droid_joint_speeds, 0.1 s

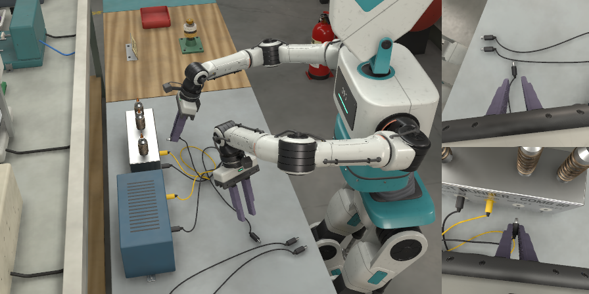R joints 70 39 -68 74 -116 76 26, 642 -276 862, 33 3 -94, 10 -100 0, 14. L joints 104 16 -118 86 108 -87 7, 439 142 878, -19 28 -94, 83 56 0, 29. Torso joints 346. Base. Camera 590 1292 2052, -5 -78 -62, -100 8 -1

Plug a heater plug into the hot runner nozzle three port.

[0.00, -0.01, 0.00, -0.03, -0.01, -0.01, 0.01, 1.00, 0.00, 0.00, 0.00, 0.01, 0.00, 0.00, 0.01, 0.77, 0.000, 0.000, 0.000, 0.00]
